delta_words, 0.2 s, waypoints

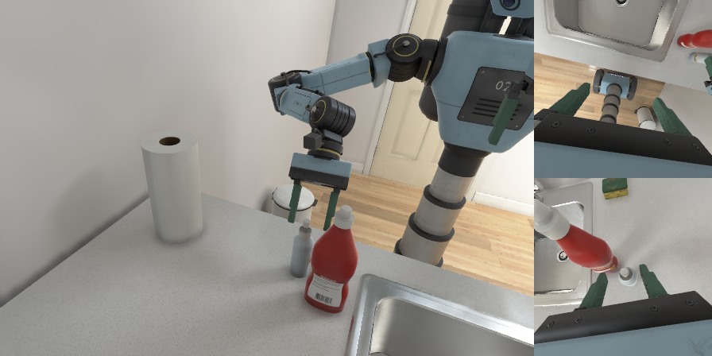R 104 372 453, -18 78 -60, -96 0 29, 57. L 431 178 426, 0 100 0, -92 0 39, 110. Camera 506, 3 53 85, 100 -6 0

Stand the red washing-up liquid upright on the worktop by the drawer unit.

R right 32 up 89 near 19 tipaway 1 tipright 1 close 3 L right 0
